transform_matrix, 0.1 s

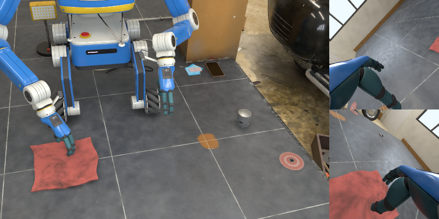R 510 -178 101, 0 0 -100, 84 54 0, 69, tips 15 5 125, 21 89 125, 4 89 125. L 483 200 238, 0 0 -100, -100 0 0, 96, tips 15 12 123, 21 -106 124, 4 -106 125. Base. Camera 1494 -73 1070, -74 20 -64, 22 97 5
right matrix: -0.536 0.844 -0.002 0.510 0.844 0.536 -0.005 -0.178 -0.003 -0.004 -1.000 0.101; gripper: 0.069; thumb: 0.015 0.005 0.125; index: 0.021 0.089 0.125; middle: 0.004 0.089 0.125
left matrix: 0.000 -1.000 -0.002 0.483 -1.000 0.000 0.000 0.200 0.000 0.002 -1.000 0.238; gripper: 0.096; thumb: 0.015 0.012 0.123; index: 0.021 -0.106 0.124; middle: 0.004 -0.106 0.125
base: 0.000 0.000 0.000

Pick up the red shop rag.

right matrix: -0.668 0.744 -0.005 0.512 0.744 0.668 0.004 -0.182 0.006 -0.001 -1.000 0.074; gripper: 0.070; thumb: 0.015 0.003 0.124; index: 0.021 0.089 0.126; middle: 0.004 0.090 0.125
left matrix: 0.000 -1.000 -0.001 0.483 -1.000 0.000 0.000 0.200 0.000 0.001 -1.000 0.238
